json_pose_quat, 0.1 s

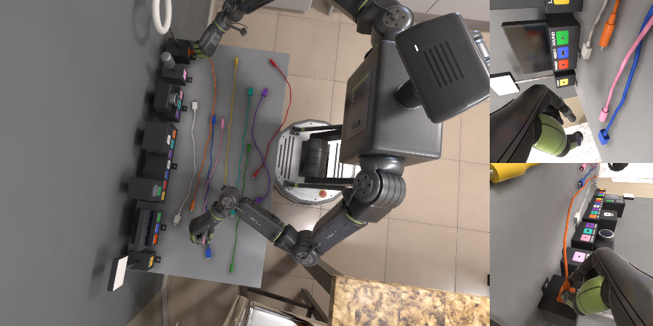R 652 -263 49, 80 3 -60, -4 100 0, 0, tips 16 38 124, 16 58 126, 7 45 63, -10 43 56, -22 42 51. L 501 462 65, -11 81 -58, -99 -16 -2, 8, tips 15 -30 124, 15 -63 125, 6 -44 74, -10 -40 66, -21 -39 59. Base. Camera 374 307 1131, 2 -14 -99, -99 -14 1
{"right": {"position": [0.652, -0.263, 0.049], "rotation": [0.445, -0.016, 0.895, 0.010], "gripper": 0.000, "thumb": [0.016, 0.038, 0.124], "index": [0.016, 0.058, 0.126], "middle": [0.007, 0.045, 0.063], "ring": [-0.010, 0.043, 0.056], "little": [-0.022, 0.042, 0.051]}, "left": {"position": [0.501, 0.462, 0.065], "rotation": [0.306, -0.678, 0.573, 0.343], "gripper": 0.008, "thumb": [0.015, -0.030, 0.124], "index": [0.015, -0.063, 0.125], "middle": [0.006, -0.044, 0.074], "ring": [-0.010, -0.040, 0.066], "little": [-0.021, -0.039, 0.059]}, "base": [0.000, 0.000, 0.000]}

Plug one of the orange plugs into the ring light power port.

{"right": {"position": [0.660, -0.265, 0.050], "rotation": [0.449, -0.018, 0.894, 0.003], "thumb": [0.017, 0.060, 0.114], "index": [0.021, 0.034, 0.115], "middle": [0.007, 0.044, 0.064], "little": [-0.021, 0.042, 0.051]}, "left": {"position": [0.502, 0.462, 0.065], "middle": [0.006, -0.044, 0.073], "little": [-0.022, -0.039, 0.059]}}
